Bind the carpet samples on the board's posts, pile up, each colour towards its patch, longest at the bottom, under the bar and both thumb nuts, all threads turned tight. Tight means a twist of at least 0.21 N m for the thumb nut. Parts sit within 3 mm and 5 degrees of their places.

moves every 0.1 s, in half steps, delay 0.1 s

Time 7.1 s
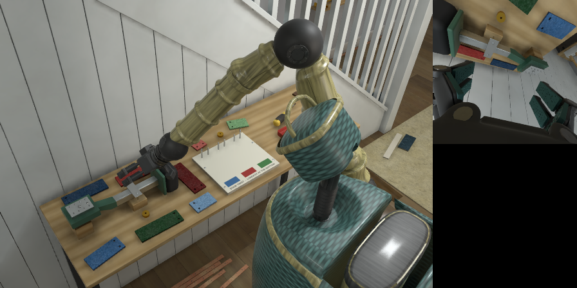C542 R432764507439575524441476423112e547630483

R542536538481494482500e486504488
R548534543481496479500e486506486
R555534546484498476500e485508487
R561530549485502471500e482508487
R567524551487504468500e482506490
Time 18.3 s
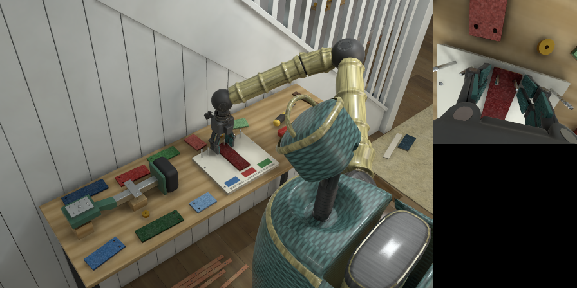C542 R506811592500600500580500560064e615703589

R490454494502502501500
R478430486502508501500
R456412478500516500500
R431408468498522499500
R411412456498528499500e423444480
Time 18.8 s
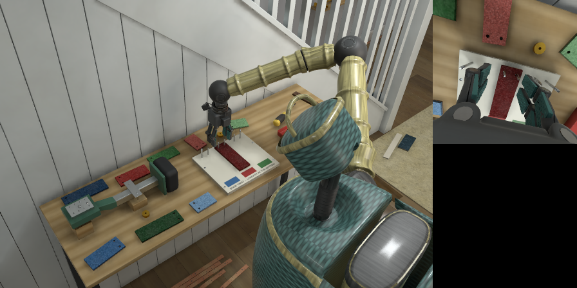C542 R502796590499600500584500554064e614697587

R402420454501530498500e414448477
R401438453500530500500e406454475
R399464452500530500500e400462476
R399486452500532500500e397472476
R401498453502532501500e397480473
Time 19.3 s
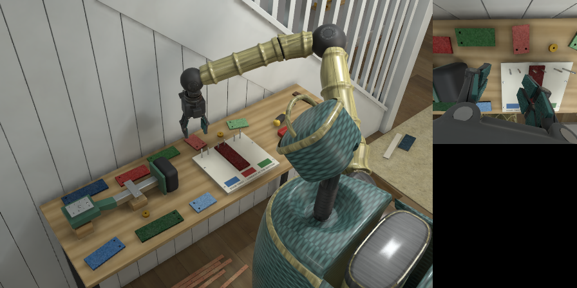C542 R476778578500600500595500530064e590683580

R401500453502530501500e400486470
R401500453500530500500
R401500453499530502500
R401500453500530503500
R401500453502530501500e403502460
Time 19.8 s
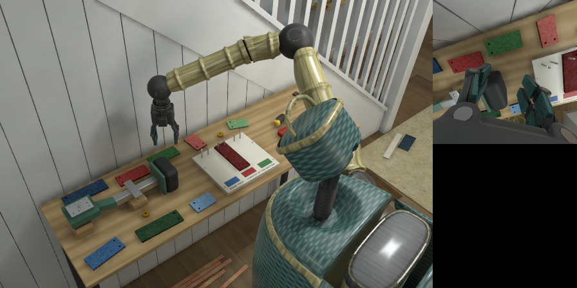C542 R449777565501600500600499501064e561679571

R401500453502530501500e404508458
R401502453502530501500e408508454
R401502453502530501500e408510448
R401500453500530503500e410514445
R401500453499532502500e411520444
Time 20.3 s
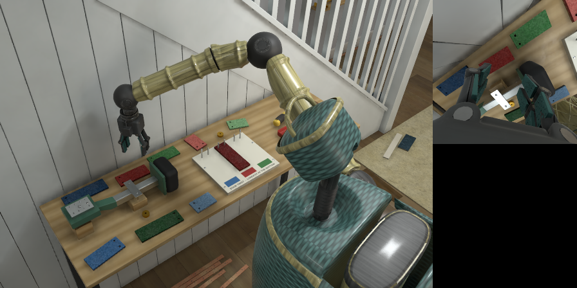C542 R422777552501600500596499472064e534681559

R402502454502532501500e413526442
R402506454502530501500
R401522453502530501500
R400540455502530501500
R400560455502530501500e411578438
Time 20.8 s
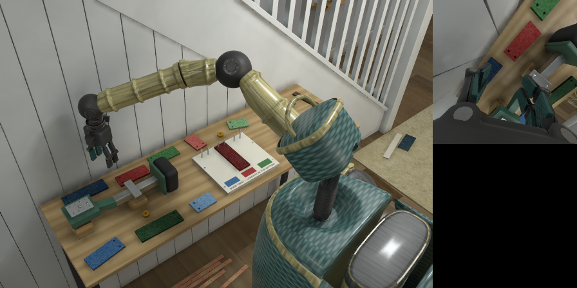C542 R395779540501600500584499446064e510689542

R401572453500530503500e413596442
R406578457500530503500e417606438
R411576459502530501500
R429564466502524501500
R451544477502516501500
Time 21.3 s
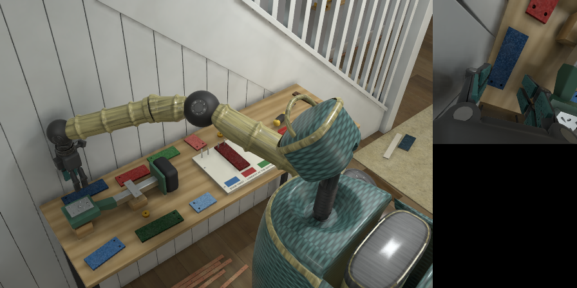C542 R369797527501600499565499424064e486716523

R475524492503510503500
hold
hold
R500498503
hold
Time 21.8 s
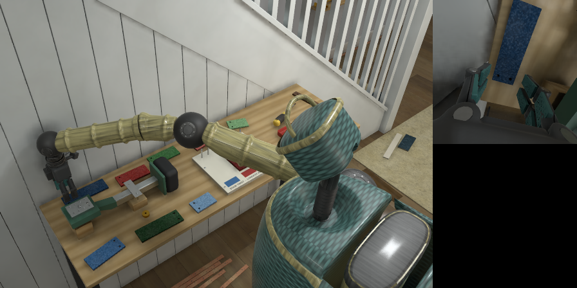C542 R362804524500600500559500419064e480726515

hold
hold
hold
R502500501
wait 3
R506510502500500500508
R513522503
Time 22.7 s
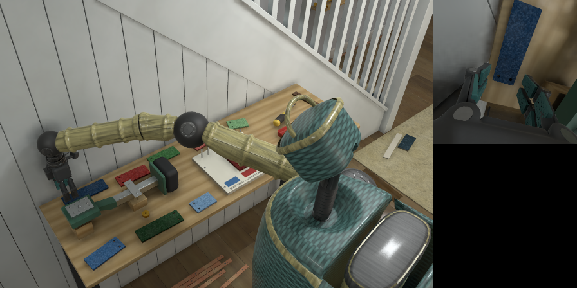C542 R362804524500600500559500419064e480725516

R510538503
R503546500
R500544497
R498528499
R501512498
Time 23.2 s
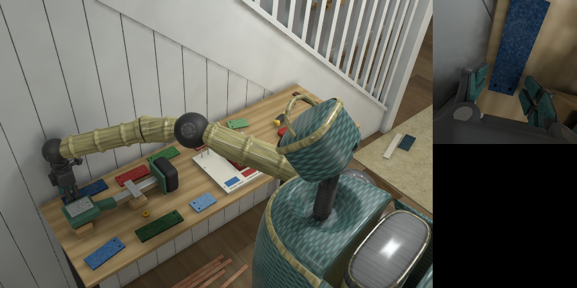C542 R363813525500600500559500419072e480728518

hold
hold
hold
hold
R500500500498500499460
R500500500498500499460
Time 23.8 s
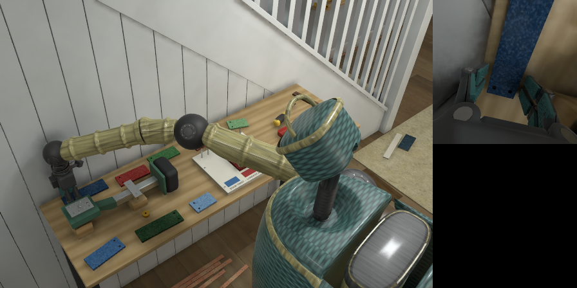C542 R364815525500600500559500419072e480729517

R500500500500500500460
hold
hold
hold
R500500500500500500460
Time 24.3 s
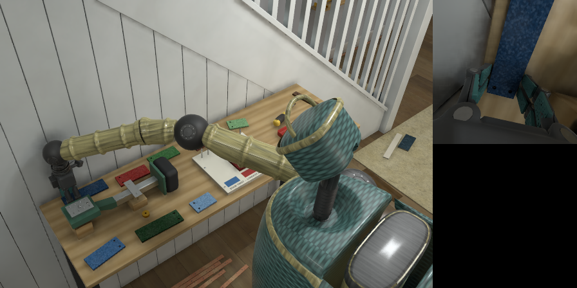C542 R364815525500600500559500419056e480730517

R500500500500500500490
R502498501500500500490
R506486502500500500490
R515470504
R535444511e532434540
R557424519e552406557
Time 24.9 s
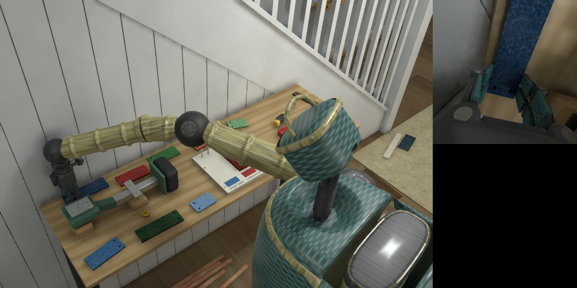C542 R365812525500600500559500419055e481726519

R579412527e568388565
R594410532
R599410534
R601416533
R601434533e590418552
